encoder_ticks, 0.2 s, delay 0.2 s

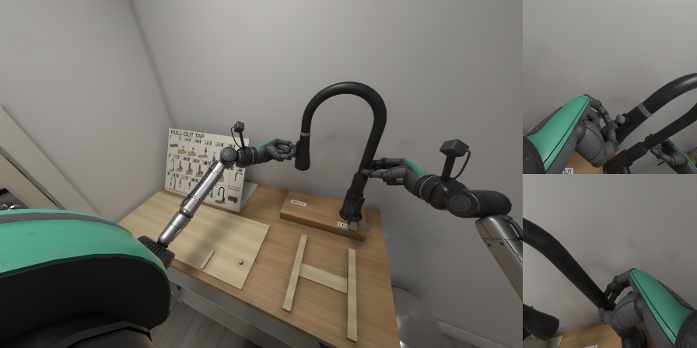R joints 43 19 -31 92 46 -44 65, 630 18 1033, 15 90 -40, 99 -17 0, 20, tips 20 28 124, 23 64 124, 6 62 124, -10 41 63, -22 39 56. L joints 22 34 2 96 89 -46 35, 595 230 1053, 25 -95 -17, -97 -25 -1, 3, tips 18 -34 107, 18 -59 109, 7 -45 63, -10 -43 56, -22 -42 50. Torso joints 269. Base. Head 32 31. Camera 118 46 1339, 67 46 -59, 53 -84 -5
2542,2260,1693,3092,2575,1548,2788,20,20,28,124,23,64,124,6,62,124,-10,41,63,-22,39,56,2295,2436,2074,3143,3060,1520,2447,3,18,-34,107,18,-59,109,7,-45,63,-10,-43,56,-22,-42,50,269,0,0,2048,2417,2405

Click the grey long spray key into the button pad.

2545,2254,1689,3086,2569,1551,2788,5,21,41,121,22,58,124,6,58,123,-10,41,62,-21,40,55,2300,2436,2072,3137,3059,1520,2447,3,18,-33,107,19,-60,109,7,-46,63,-10,-43,56,-22,-42,50,269,0,0,2048,2417,2405
